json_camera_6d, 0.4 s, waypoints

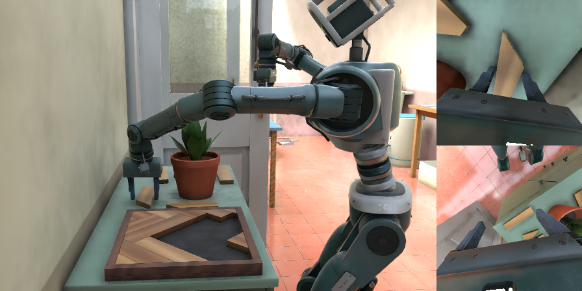R 170 -151 1495, 0 98 20, -33 19 -93, 110. L -227 153 1297, -1 92 40, -100 0 -2, 61. Base. Camera 433, 0 -98 -20
{"right": {"position": [0.170, -0.151, 1.495], "rotation": [0.945, 0.067, -0.320, -0.327, 0.188, -0.926], "gripper": 0.110}, "left": {"position": [-0.227, 0.153, 1.297], "rotation": [0.019, 0.397, -0.917, -1.000, -0.003, -0.022], "gripper": 0.061}, "base": [0.000, 0.000, 0.000]}

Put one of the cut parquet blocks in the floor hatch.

{"right": {"position": [0.170, -0.151, 1.494], "rotation": [0.945, 0.067, -0.320, -0.327, 0.188, -0.926], "gripper": 0.110}, "left": {"position": [-0.227, 0.153, 1.297], "rotation": [0.019, 0.397, -0.917, -1.000, -0.003, -0.022], "gripper": 0.019}, "base": [0.000, 0.000, 0.000]}
